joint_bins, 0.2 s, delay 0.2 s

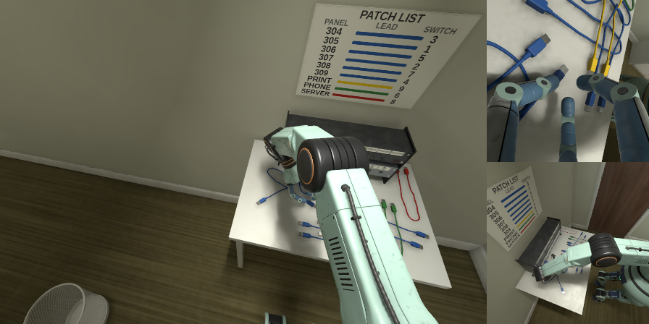R joints -20 64 63 151 -84 35, 483 67 49, -36 -61 -71, -93 15 34, 25, tips 0 -21 147, 18 10 147, -18 11 147. Torso joints 266. Base. Camera 47 226 758, 61 13 -79, 21 -98 0

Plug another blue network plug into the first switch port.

128 130 133 123 136 127 45 128 128 128 128 128 128 128 128 128 128 128 128 128
